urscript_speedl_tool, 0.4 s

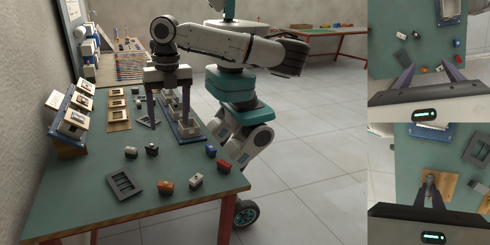R -164 487 1351, 0 100 0, -96 0 -28, 18. L -45 320 575, 0 100 0, 96 0 28, 88. Base. Camera 508, 0 49 87, 100 1 0

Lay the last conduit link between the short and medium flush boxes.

speedl(in_tool([0.021, 0.001, -0.096, 0.00, 0.00, 0.00]), a=5) # right
rq_move(254) # right
speedl(in_tool([0.000, 0.000, 0.000, 0.00, 0.00, 0.00]), a=5) # left
rq_move(80) # left
set_base([0.000, 0.000, 0.000])
